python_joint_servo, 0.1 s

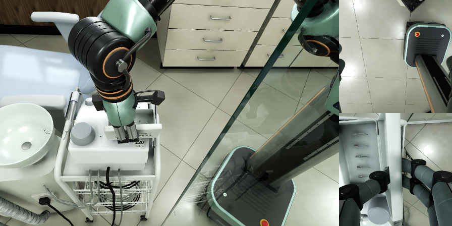R joints -37 140 80 -31 68 126, 500 -473 984, -12 9 -99, 70 71 -2, 0, tips 0 -7 145, 12 8 146, -12 7 146. L joints 13 121 139 -59 77 -48, 314 327 1046, 0 0 -100, 0 -100 0, 126, tips 0 75 145, 12 -74 147, -12 -74 147. Torso joints 622. Camera 687 -294 1424, -53 -26 -81, -59 79 13
right.servo_j([-0.644, 2.448, 1.405, -0.545, 1.187, 2.195])
right.gripper.move(0.000)
right.move_thumb(0.000, -0.007, 0.145)
right.move_index(0.012, 0.008, 0.146)
right.move_middle(-0.012, 0.007, 0.146)
left.servo_j([0.227, 2.107, 2.422, -1.035, 1.344, -0.845])
left.gripper.move(0.126)
left.move_thumb(0.000, 0.075, 0.145)
left.move_index(0.012, -0.074, 0.147)
left.move_middle(-0.012, -0.074, 0.147)
torso.move(0.622)

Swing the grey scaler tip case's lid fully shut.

right.servo_j([-0.579, 2.361, 1.433, -0.587, 1.185, 2.180])
right.move_thumb(0.000, 0.015, 0.132)
right.move_index(0.012, -0.010, 0.137)
right.move_middle(-0.012, -0.011, 0.138)
left.servo_j([0.227, 2.110, 2.423, -1.033, 1.341, -0.845])
